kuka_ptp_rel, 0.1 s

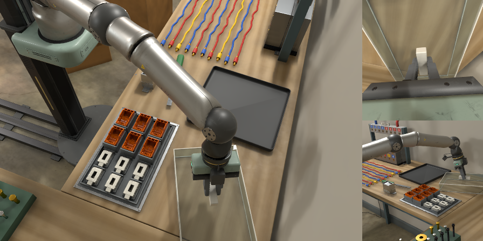R joints 29 74 9 32 -21 63 -134, 722 -374 68, 11 -24 -97, 90 43 0, 19. Torso joints 575. Base. Camera 737 -690 814, -19 54 -82, 94 35 2

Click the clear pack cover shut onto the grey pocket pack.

PTP_REL {A1 0.02, A2 -0.52, A3 0.04, A4 0.08, A5 0.04, A6 0.43, A7 -0.09}
GRIP(0.0)
